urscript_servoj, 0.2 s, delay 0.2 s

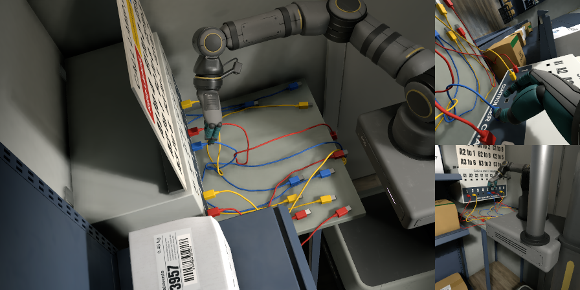R joints 72 83 98 79 -47 74 -88, 540 -113 1018, 35 4 -93, 4 100 6, 15, tips 13 20 104, 13 59 105, 5 36 61. Torso joints 579. Base. Camera 509 484 1883, 2 -55 -84, -96 23 -17
servoj([1.2530, 1.4493, 1.7162, 1.3725, -0.8274, 1.2980, -1.5412])
rq_move(206)
set_thumb([0.013, 0.020, 0.104])
set_index([0.013, 0.059, 0.105])
set_middle([0.005, 0.036, 0.061])
set_torso([0.579])
set_base([0.000, 0.000, 0.0000])

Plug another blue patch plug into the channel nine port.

servoj([1.3726, 1.2799, 1.6633, 1.5137, -0.8187, 1.2968, -1.0691])
rq_move(211)
set_thumb([0.013, 0.021, 0.105])
set_index([0.013, 0.058, 0.105])
set_middle([0.005, 0.036, 0.063])
